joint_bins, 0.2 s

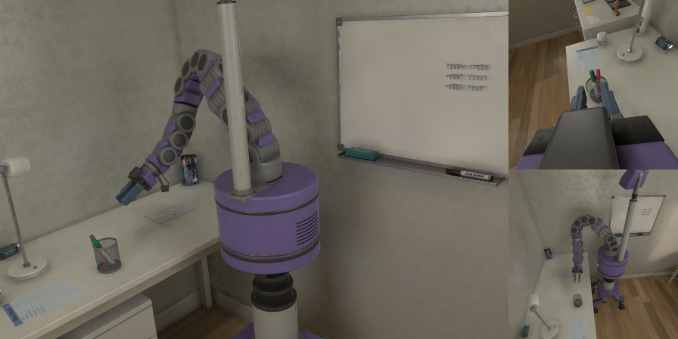R joints -9 15 19 35 -90 -11 -11, 406 288 978, 12 85 -52, 99 -14 0, 30. Torso joints 139. Base. Camera -977 1111 1582, 64 -69 -33, -75 -66 -7

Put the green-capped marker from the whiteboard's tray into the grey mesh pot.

done
